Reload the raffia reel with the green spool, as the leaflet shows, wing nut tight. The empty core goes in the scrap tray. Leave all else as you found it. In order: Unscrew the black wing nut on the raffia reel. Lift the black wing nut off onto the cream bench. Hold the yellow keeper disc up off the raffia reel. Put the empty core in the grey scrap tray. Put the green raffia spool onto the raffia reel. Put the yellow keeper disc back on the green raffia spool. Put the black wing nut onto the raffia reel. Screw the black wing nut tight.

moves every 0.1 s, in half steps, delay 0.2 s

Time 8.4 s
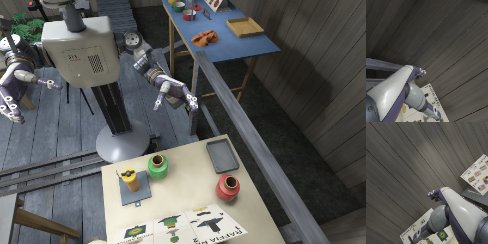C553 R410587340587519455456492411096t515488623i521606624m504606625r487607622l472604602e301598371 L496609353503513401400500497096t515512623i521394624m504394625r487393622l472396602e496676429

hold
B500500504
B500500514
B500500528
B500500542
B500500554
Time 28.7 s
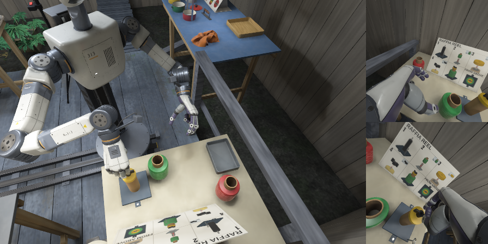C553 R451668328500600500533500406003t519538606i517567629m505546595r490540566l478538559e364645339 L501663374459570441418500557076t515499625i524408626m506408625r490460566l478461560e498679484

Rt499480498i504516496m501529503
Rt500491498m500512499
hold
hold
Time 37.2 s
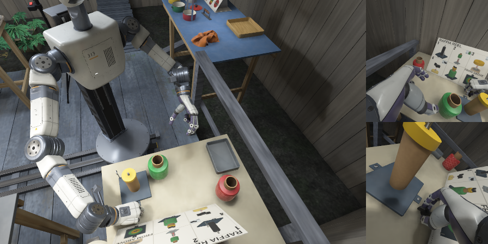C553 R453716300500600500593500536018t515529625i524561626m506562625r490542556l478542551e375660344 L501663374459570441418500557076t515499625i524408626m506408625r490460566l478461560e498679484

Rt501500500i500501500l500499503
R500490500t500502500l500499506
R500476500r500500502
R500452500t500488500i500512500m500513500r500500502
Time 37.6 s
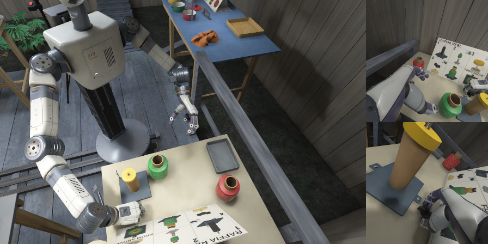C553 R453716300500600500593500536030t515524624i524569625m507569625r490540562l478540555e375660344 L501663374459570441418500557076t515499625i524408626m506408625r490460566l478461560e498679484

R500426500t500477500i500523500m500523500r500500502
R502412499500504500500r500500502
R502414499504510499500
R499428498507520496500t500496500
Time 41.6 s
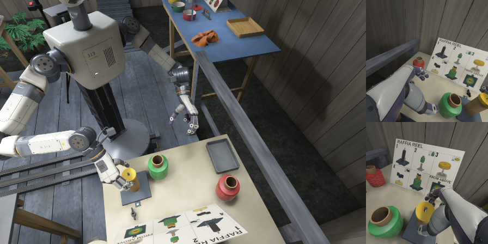C553 R450681328547587515530500405067t515506624i524588626m507587625r490540566l478539559e337652343 L501663374459570441418500557076t515499625i524408626m506408625r490460566l478461560e498679484

Rt500504500i500496500m500495500
Rt500504500i500495500m500495500
Rt500504500i500495500m500495500
Rt500504500i500495500m500495500
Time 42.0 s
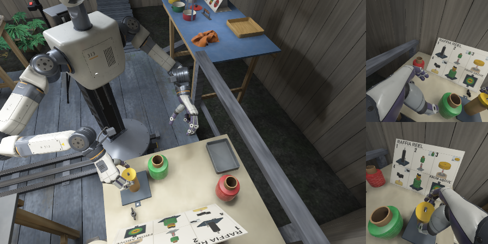C553 R450681328547587515530500405057t515511624i524584626m506582625r490540566l478539559e337652343 L501663374459570441418500557076t515499625i524408626m506408625r490460566l478461560e498679484

Rt500499500i500495500m499500500
Ri500495500m500501500
Rt500503500i499499500m500498500
Rt501510499i499496499m500494499r500500499l501500499
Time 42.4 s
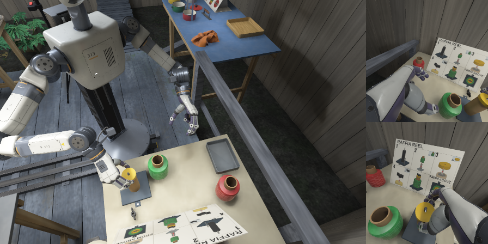C553 R450681328547587515530500405053t515512624i524579626m506580626r490540566l478539559e337652343 L501663374459570441418500557076t515499625i524408626m506408625r490460566l478461560e498679484

Rt501517498i499493499m500491498r500500497l501500497
Rt501518498i499491499m500491498
Rt501518498i499490499m500490498r500500497
Rr500500497l501501497
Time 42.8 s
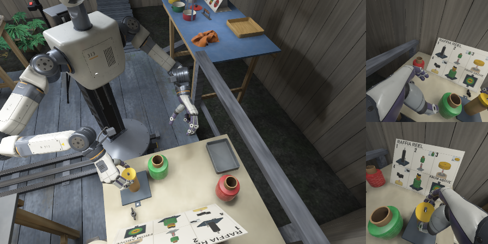C553 R450681328547587515530500405050t515514624i524578625m506578625r490540564l479539558e337652343 L501663374459570441418500557076t515499625i524408626m506408625r490460566l478461560e498679484

hold
Rr500500497
R500498500r499500497l500500498
R500486500
R500472500
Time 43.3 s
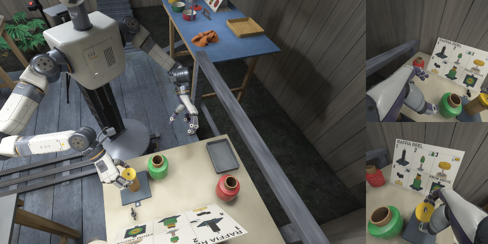C553 R450681328547587515530500405049t515514624i524577626m506578625r491540560l480540554e337652343 L501663373459570441418500557076t515499625i524408626m506408625r490460566l478461560e498679484

R500460500t500518497r500501498l500501498
R500454497 L499500498
R500446484 L488500489t500495500i500502500m500503500l501500499
R500448466 L474502478t500498500m500502500l501500500
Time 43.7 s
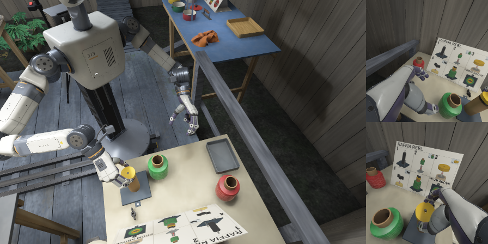C553 R450677328547587515530500405049t515514624i524577626m506578625r490540558l479540552e337651343 L501663373459570441418500557076t515499625i524408626m506408625r490460566l478461560e498679484

R498468432r500502499l500501500 L453504459t500494500i500503500m500503500r500500499l501500499
R498492400e505488496 L437506443t500501500i500501500m501500500r500501500l500500501
R498508382 L424504430t500501500r500500501e481488443
R499510379 L418504425i500499500m500499500r500500501e487476441
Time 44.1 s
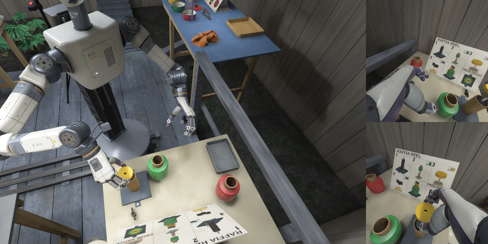C553 R450668319547587515530500405049t514514624i524577626m506578625r490542556l478541551e339647341 L495664368459570441418500557070t515495625i524410625m506410625r490460566l479461559e495679477

R499510389 L416506427e478480435
R500508399 L415506425e461488431
R499506423 L412506425
R498506447 L414504424e460478432
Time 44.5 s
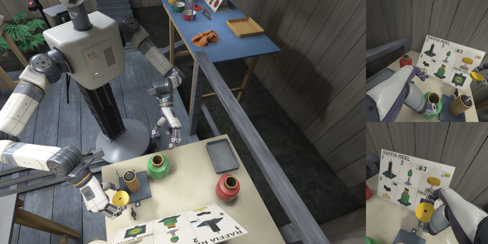C553 R450669299547587515530501405049t514514624i524577626m506578625r490543556l478542551e342647341 L481665356459570441418500557072t515497625i524410626m506410625r490460566l479461560e492676468

R500502474 L413506426e477456438
R501500492 L417506428e490438441
L428518438e490440451
L442534449e492450462
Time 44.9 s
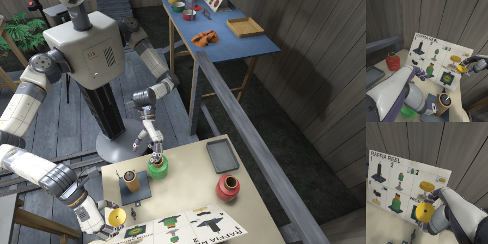C553 R450670287547587515530500405049t514514624i524577626m506578625r490543556l478542551e347648340 L462666339459570441418500557072t515497625i524410625m506410625r490460566l479461560e484668451

Rt502518498 L465550467e500466482
L482564484e509478495
L496570495e515486506
L500570500e516486507
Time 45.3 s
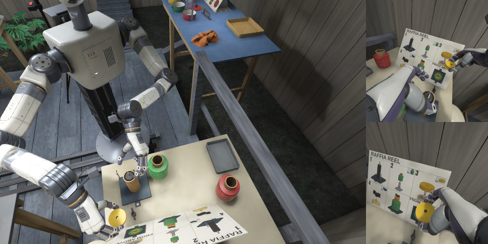C553 R449670287547587515530500405049t514514624i524577626m506578625r490543556l478542551e346648340 L452672330459570441418500557072t515497625i524410625m506410625r490460566l479461560e483661446

L500556500e514486507
L500542500e510484502
L501524502e506490501
hold
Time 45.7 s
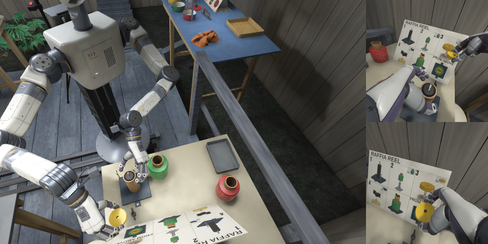C553 R450670287547587515530500405049t515513625i524577626m506578625r490543556l478542551e346648340 L451685329459569441418500557072t515497625i524410625m506410625r490460566l479461560e486658447

hold
Lt500496500i500504500m500505500
hold
Li500504500m500505500
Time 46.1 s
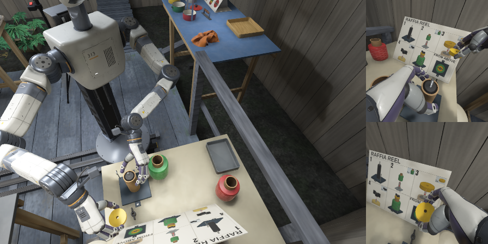C553 R450670287547587515530500405049t515513625i524577626m506578625r490543556l478542551e346648340 L451688329459570441418500557072t515497625i524410625m506410625r490460566l479461560e487657447

Lt500496500i500505500m500505500
Lm500505500
Lt500496500i500505500m500505500
Lt500497500i500505500m500505500
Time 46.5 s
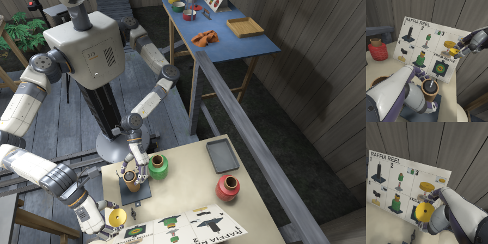C553 R450670287547587515530500405049t515513625i524577626m506578625r490543556l478542551e346648340 L451688329459570441418500557061t515492625i523416625m506416625r490460566l479461560e486657447

Lt500496500i500505500m500505500
Lt500496500i500505500m500505500
Lt500496500i500505500m500502500
Lt500496500i500505500m501500500
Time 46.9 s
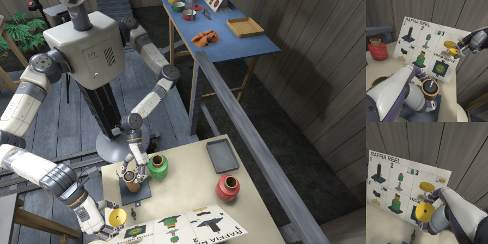C553 R450670287547587515530500405049t515513625i524577626m506578625r490543556l478542551e346648340 L451688329459570441418500557050t515487625i523422626m506422626r490460566l479461560e486657447

Lt500496500i500499500m500499500
Lt500497499i500502499m500503499l500500499
Lt500491499i500505499m500506499r500500498l500500498
Lt501486498i499510499m500510498r500500497l501500497
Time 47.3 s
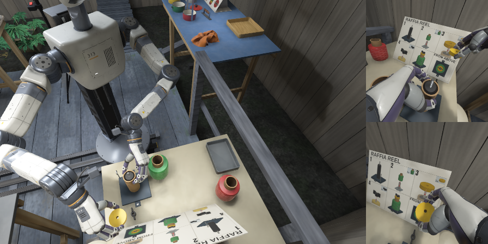C553 R450670287547587515530500405049t515513625i524577626m506578625r490543556l478542551e346648340 L451688329459570441418500557048t515485625i524422626m506422626r490460566l479461560e486657447

Lt501484498i499510499m500510498
Lt502483497i499511498m500510497r500500497l501499497
Lr500500497
Ll500500498
Lr500500497l500500498
hold
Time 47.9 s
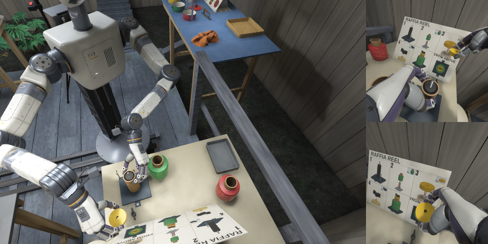C553 R450670287547587515530500405049t515513625i524577626m506578625r490543556l478542551e346648340 L451688329459570441418500557043t515483624i524424625m507424625r490460561l479460555e486657447

Lr500500497l500499498
L498490501e504488499
L498474501r500499498l500499498e511464494
L498450501e515450493
L498428501e514444491
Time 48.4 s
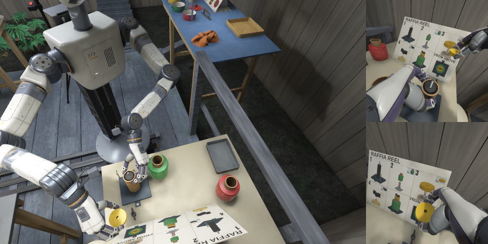C553 R450670287547587515530500405049t515513625i524577626m506578625r490543556l478542551e346648340 L451687329459570441418500557043t515483624i524424625m507424625r490460558l479459553e487657447

L498412501r499499499l500499499e514432491
L500404500e515422496
L500402500e510424497
L500404500t502483497m499509498r500499499e507420496
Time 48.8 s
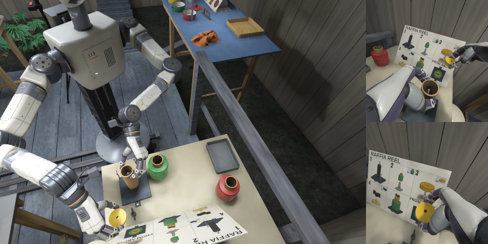C553 R450670287547587515530500405049t515513625i524577626m506578625r490543556l478542551e346648340 L451673329459569441418500557043t515483624i524425625m507424625r490459557l478458551e489646445

Re500500500 L500402500e503414500
L500402500
L511404504
L525416511500498500500
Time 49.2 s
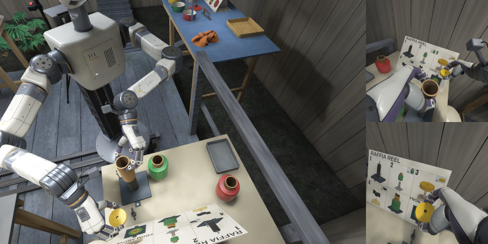C553 R450670287547587515530500405049t515513625i524577626m506578625r490543556l478542551e346649340 L451654329459570441418500557043t515484624i524425625m506425625r490458556l478458551e491630444

L553434521500492500500
R502500499 L581464532500486500500
L600490539500482500500
L607500541500482500500
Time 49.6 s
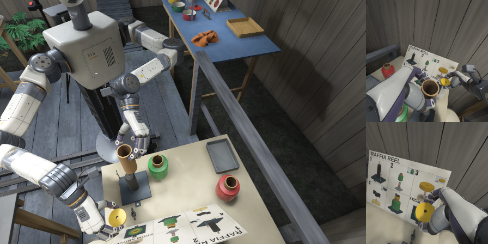C553 R449670287547587515530500405049t515513625i524577626m506578625r490543556l478542551e346647340 L458639332461570440416500554043t516484624i524425625m506425625r490458556l478458551e493621446

L608504543501482502500e543500555
L605504543501482502500
L607502541502480499500
L607502541502480499500
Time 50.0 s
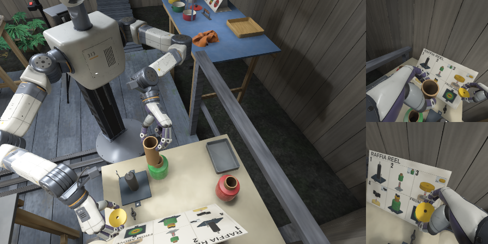C553 R450670287547587515530500405049t515513625i524577626m506578625r490543556l478542551e346648340 L479638340469570435410499543043t516484624i524425625m506425625r490458556l478458551e501621456

L607502541502482499500e529502551
L605504543502482499500e525498546
L605502543502482499500e523498546
L605502543500480500500e520504543
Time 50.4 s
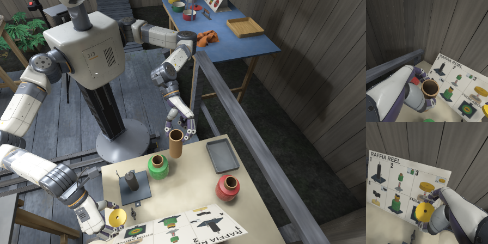C553 R450670287547587515530500405049t515513625i524577626m506578625r490543556l478542551e346648340 L500639348478570433405500531043t516484624i524425625m506425625r490458556l478458551e508622466

L607502541500480500500e517504540
L607502541500480500500e515502537
L607504541502482499500
L607504541502482499500
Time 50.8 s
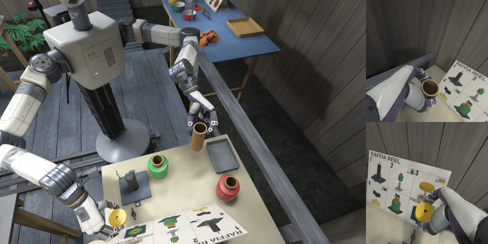C553 R450670287547587515530500405049t515513625i524577626m506578625r490543556l478542551e346648340 L522639356487571430402500518043t516484624i524425625m506425625r490458556l478458551e512622475

L603514540501482502500
L600528539500482500500
L589552535500484500500e508520522
L571574527502486499500
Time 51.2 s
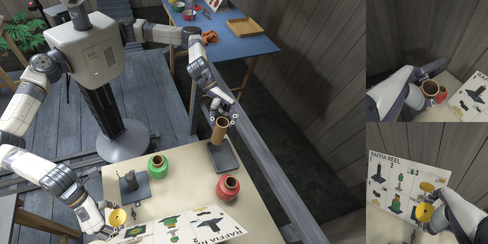C553 R450670287547587515530500405049t515513625i524577626m506578625r490543556l478542551e346648340 L543641364495571430400499506043t516484624i524425625m506425625r490458556l478458551e514624481

L547596519502490499500
L523610509
L508610504e499550506
L502602499e497542500
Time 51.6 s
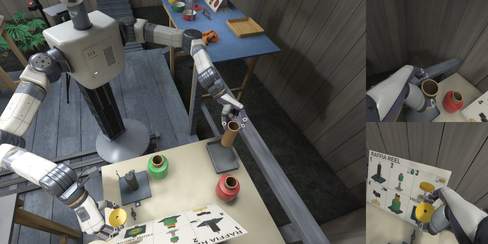C553 R450670287547587515530500405049t515513625i524577626m506578625r490543556l478542551e346647340 L556657369501572430400500498043t516484624i524425625m506425625r490458556l478458551e515630484

L500582500
L497558500
L498536501
hold
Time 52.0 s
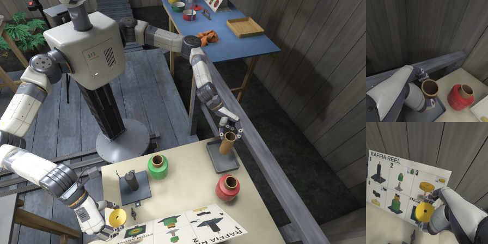C553 R450670287547587515530500405049t515513625i524577626m506578625r490543556l478542551e347648340 L556675369501572430400500498043t516484624i524425625m506425625r490458556l478458551e515639484

Rt502519497i500492499m499491498 L500504500
hold
hold
L498514501
L497530500499500498500
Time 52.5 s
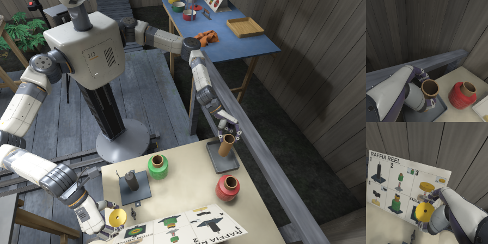C553 R450670287547587515530500405049t515514624i524577626m506578625r490543556l478542551e347648340 L556679369501572430400500498043t516484624i524425625m506425625r490458556l478458551e514641484

L497546500
L499548498t500482497r500499500
L500542500
L500528500t500487498i499507499m500506499
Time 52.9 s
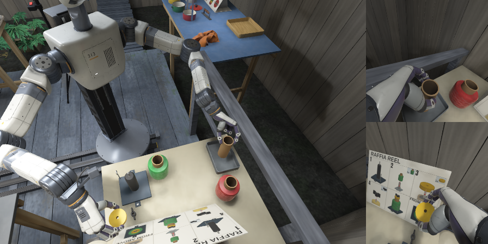C553 R450670287547587515530500405049t515514624i524577626m505578625r490543556l478542551e347648340 L556683369502571430400501498043t516484624i524425625m506425625r490458556l478458551e514644484

L498514501t501496500i500502500m500502500
Lt501501500i500499500m500499500r500501500
Lt501503500i500497500m500497500
Lt500505500i500495500m500495500
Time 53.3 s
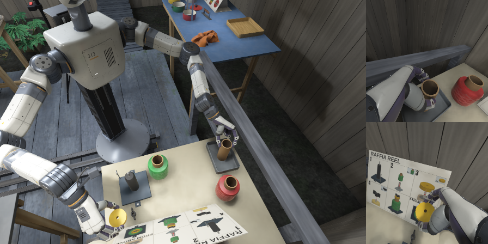C553 R450670287547587515530500405049t515514624i524577626m505578625r490543556l478542551e347648340 L556690369502571430400501498045t515485625i524424625m506424625r490457556l478458551e513648484

Lt500508500i500491500m500490500r500501502l501502502
Lt500506500i500493500m500493500r500501506l500501503
Lt500503500r500501506l500501504
Lr500501504l500501503
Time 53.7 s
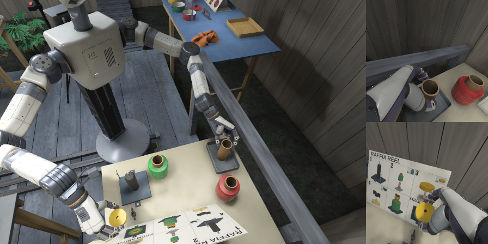C553 R450670287547587515530500405049t515514624i524577626m505578625r490543556l478542551e347648340 L556690369502571430400501498059t515491625i524417625m506417625r490459557l478459552e513648484

Lt500499500r500500502l501503504
Lr500500502l501502503
Lr500500502l501501503
Lr500500502
Lr500500502
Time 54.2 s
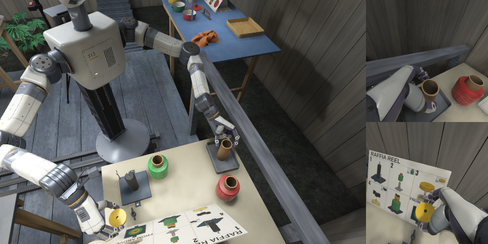C553 R450670287547587515530500405049t515514624i524577626m505578625r490543556l478542551e347648340 L556690369502571430400501498062t515492625i524415625m506415625r490460564l479461559e513648484

hold
Ll500500501
L500492500t500507500i500493500m500493500e502490499
L499478498e503482500
L500452500e507470499
L500428500
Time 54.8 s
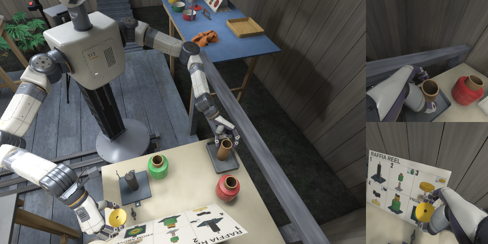C553 R450670287547587515530500405049t515514624i524577626m505578625r490543556l478542551e346648340 L556689369502571430400501498068t515495625i524411625m506411626r490460566l479461560e513647484

L489414496500502500500
L468416493500506500500
L440436487500510500500
L415466479500514500500e502482499
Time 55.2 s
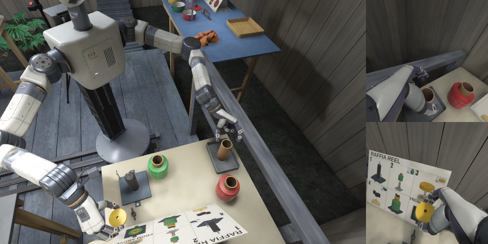C553 R450670287547587515530500405049t515514624i524577626m505578625r490543556l478542551e346648340 L554675369501571430400501499075t515499625i524408625m506408625r490460566l479461560e514641484

L397492473501518502500e498494491
L392502473501520502500e497498487
L392502475500520500500e496506485
L392502475500520500500e495502481
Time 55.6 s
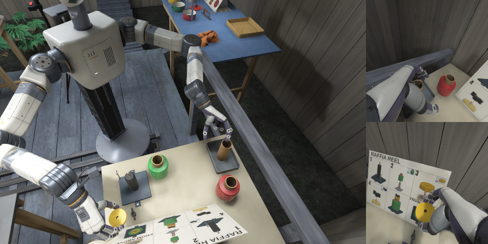C553 R450670287547587515530500405049t515514624i524577626m505578625r490543556l478542551e346647340 L537669365494571430400501509076t515499625i524408625m506408625r490460566l479461560e515637484

Rt500518497i499491499 L392502475498518501500e492506478
L390502474500520503500e491502474
L392502473501518502500e488504466
L392502473500518500500e486504465
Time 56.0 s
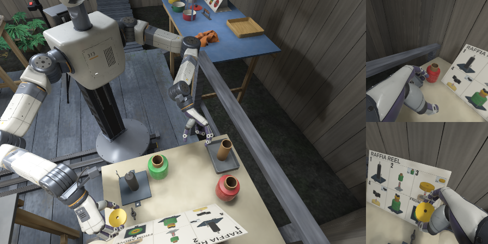C553 R450670287547587515530500405049t515514624i524577626m505578625r490543556l478542551e346648340 L515669360485571431402501521076t515499625i524408625m506408625r490460566l479461560e514638481

L390502474500520500500e484504462
L392504475500520500500e483502460
L404514478500518500500
L422532481500514500500
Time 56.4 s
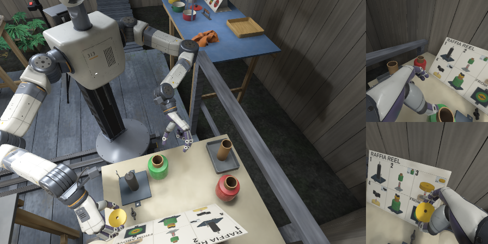C553 R450670287547587515530500405049t514514624i524577626m505578625r490543556l478542551e346648340 L493670355476571434406500534076t515499625i524408625m506408625r490460566l479461560e511639474

L451540488
L476538493498504501500
L493528498
L501518502
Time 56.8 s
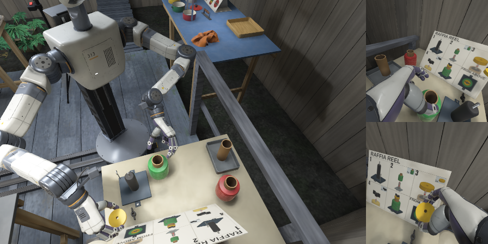C553 R450670287547587515530500405049t514514624i524577626m505578625r490543556l478542551e346648340 L479676352471571436409500541076t515499625i524408625m506408625r490460566l479461560e508642468

hold
Rt502518498
hold
hold
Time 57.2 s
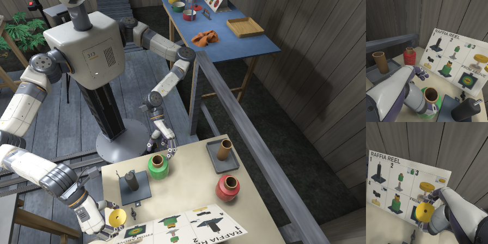C553 R450670287547587515530500405049t514514624i524577626m505578625r490543556l478542551e346648340 L479679352471571436409500542076t515499625i524408625m506408625r490460566l479461560e507645468

L500500500
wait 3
L495512491t500498500i500502500m500501500
L492524484t500490501i499506501m500505500r500500499l500499499
L492540484t500497500i500503500m500502500r499500500l500499500e487514485
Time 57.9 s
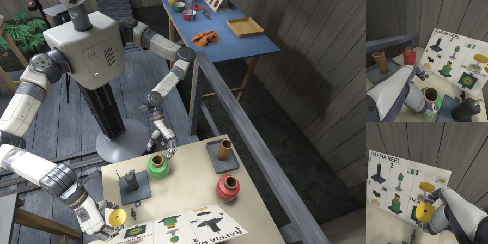C553 R450670287547587515530500405049t514513624i524577626m505578625r490543556l478542551e346648340 L479679351471571436409500542075t515498625i524408625m506408625r490460566l479461560e507646467

L493548488503500500500t500489500i500506500m500506499r500500498l500499498
L498546494t500500499i500501500m500502500r500500501l500500501
L499536498500500500500t500502500i500499500m501500500
L501520502
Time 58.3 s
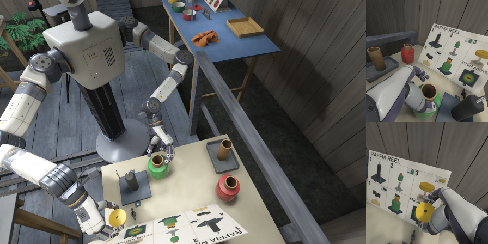C553 R450670287547587515530500405049t514513624i524577626m505578625r490543556l478542551e346647340 L477687349470571436409500542062t515490625i524414625m506413625r490460565l479460559e505648465

L498508501m500499500
hold
Lt500497500i500505500m500505500
L500500500m500505500
Lm500505500
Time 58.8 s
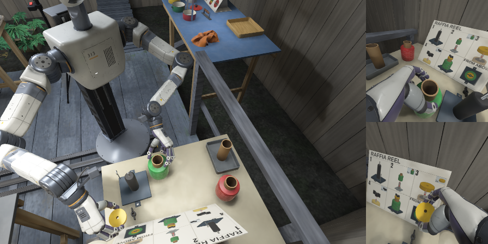C553 R450670287547587515530500405049t514513624i524577626m505578625r490543556l478542551e346648340 L477690349471571436409500542067t515494625i524412625m506412625r490460566l478461560e504651465

Lt500497500i500505500m500505500
Li500505500m500505500
Lt500497500i500505500m500505500
Lt500497500i500505500m500505500
